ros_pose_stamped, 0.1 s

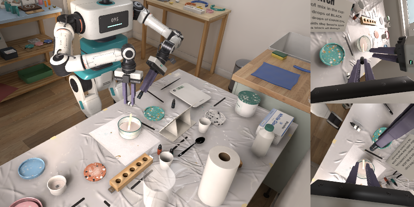R 505 -190 144, 11 -6 -99, 86 51 7, 27. L 489 -79 164, 8 -71 -70, -4 -71 70, 14. Base. Camera 1276 -855 903, -53 60 -60, 70 71 8
right_pose: {position: {x: 0.5048, y: -0.1896, z: 0.1439}, orientation: {x: 0.496, y: 0.866, z: 0.004, w: 0.063}}
right_gripper: {position: 0.0271}
left_pose: {position: {x: 0.4894, y: -0.0786, z: 0.1641}, orientation: {x: 0.923, y: -0.003, z: 0.046, w: 0.382}}
left_gripper: {position: 0.0142}
base: {forward: 0.0000, left: 0.0000, turn_left: 0.000}

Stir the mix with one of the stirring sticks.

right_pose: {position: {x: 0.5092, y: -0.1809, z: 0.1252}, orientation: {x: 0.435, y: 0.893, z: -0.035, w: 0.105}}
left_pose: {position: {x: 0.4879, y: -0.0212, z: 0.1682}, orientation: {x: 0.931, y: 0.100, z: 0.021, w: 0.350}}
left_gripper: {position: 0.0099}
